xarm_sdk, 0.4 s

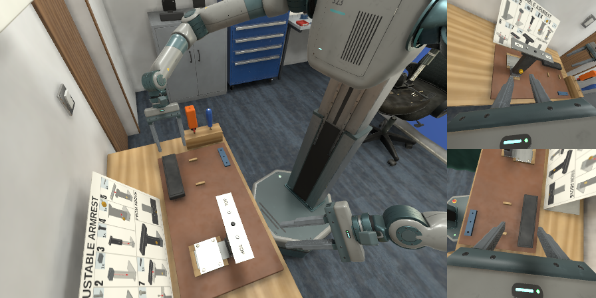R 621 -287 166, 11 44 -89, 96 -27 -1, 90. L 513 253 214, 57 -58 -58, -21 -79 57, 43. Base. Camera 782 343 809, -37 -56 -74, -83 56 -1
right.set_servo_cartesian([620.6, -286.7, 166.1, -179.2, -26.9, 74.1])
right.set_gripper_position(596)
left.set_servo_cartesian([513.2, 252.9, 213.5, 135.5, -35.3, 14.4])
left.set_gripper_position(287)
base.move(0.0, 0.0, 0.0)

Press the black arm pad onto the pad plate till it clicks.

right.set_servo_cartesian([656.5, -263.9, 96.7, -179.8, -35.9, 73.9])
left.set_servo_cartesian([513.3, 252.8, 213.5, 135.4, -35.2, 14.5])
